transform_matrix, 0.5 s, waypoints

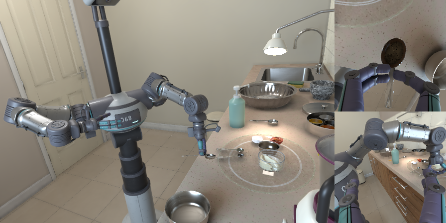R 294 -95 232, -15 99 -7, 99 14 -4, 83, tips 0 -50 96, 8 49 97, -8 49 97. L 473 135 88, 22 -7 -97, 78 -58 22, 3, tips 0 9 84, 8 -5 85, -8 -5 85. Camera 1018 -223 509, -85 39 -36, 45 88 -12
right matrix: 0.029 0.989 -0.146 0.294 0.075 0.144 0.987 -0.095 0.997 -0.039 -0.070 0.232; gripper: 0.083; thumb: 0.000 -0.050 0.096; index: 0.008 0.049 0.097; middle: -0.008 0.049 0.097
left matrix: 0.581 0.783 0.221 0.473 0.811 -0.581 -0.071 0.135 0.073 0.221 -0.973 0.088; gripper: 0.003; thumb: 0.000 0.009 0.084; index: 0.008 -0.005 0.085; middle: -0.008 -0.005 0.085

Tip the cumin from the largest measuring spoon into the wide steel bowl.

left matrix: 0.460 0.811 0.361 0.513 0.887 -0.398 -0.236 0.020 -0.048 0.428 -0.902 0.088; gripper: 0.000; thumb: 0.000 0.006 0.082; index: 0.008 -0.003 0.084; middle: -0.008 -0.002 0.084
